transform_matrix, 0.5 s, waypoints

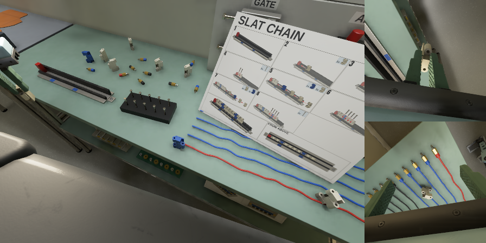R 338 -575 156, 1 1 -100, -86 51 0, 110. L 374 562 128, 1 -1 -100, -70 71 -1, 13. Base. Head 17 54. Camera 189 20 436, 56 17 -81, 30 -95 0
right matrix: -0.511 -0.859 0.008 0.338 -0.859 0.511 0.010 -0.575 -0.013 -0.002 -1.000 0.156; gripper: 0.110
left matrix: -0.711 -0.703 0.007 0.374 -0.703 0.711 -0.006 0.562 -0.001 -0.009 -1.000 0.128; gripper: 0.013
base: 0.000 0.000 0.000
head: 0.301 0.949

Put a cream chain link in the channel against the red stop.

right matrix: -0.511 -0.859 0.008 0.337 -0.859 0.511 0.009 -0.573 -0.012 -0.003 -1.000 0.157
left matrix: -0.711 -0.703 0.007 0.375 -0.703 0.711 -0.007 0.563 0.000 -0.010 -1.000 0.128; gripper: 0.000
base: 0.040 0.076 -0.045
head: 0.301 0.947
